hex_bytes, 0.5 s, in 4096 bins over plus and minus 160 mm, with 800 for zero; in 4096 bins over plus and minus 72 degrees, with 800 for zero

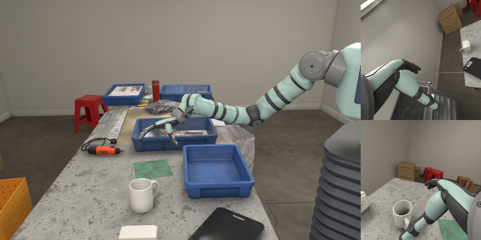R -88 414 905, -18 77 -61, -98 -12 15, 81, tips 13 -27 93, 18 105 94, 3 106 95. L 398 44 566, 0 100 0, 70 0 72, 81, tips 13 10 103, 18 -89 104, 3 -90 105. Camera 630, -1 34 94, 100 2 0

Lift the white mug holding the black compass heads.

6A18DCBEC7259259CC000800800800800800800800800800800800800800800800000800800800800800800800800800
